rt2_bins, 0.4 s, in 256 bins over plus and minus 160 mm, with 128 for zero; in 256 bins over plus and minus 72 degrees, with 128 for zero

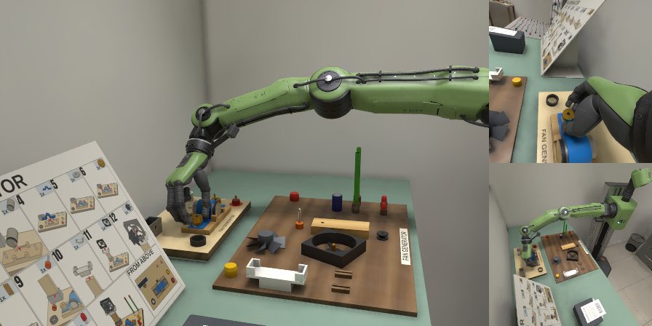R 341 -732 60, 10 29 -95, 95 -32 0, 32, tips 15 24 124, 24 71 125, 6 70 125, -10 40 62. Base. Camera 1083 -176 428, -83 -48 -27, -49 87 -3

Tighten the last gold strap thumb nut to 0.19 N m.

0 129 129 128 101 136 174 169 128 128 128 128 128 128 129 128 129 128 129 130 128 128 128
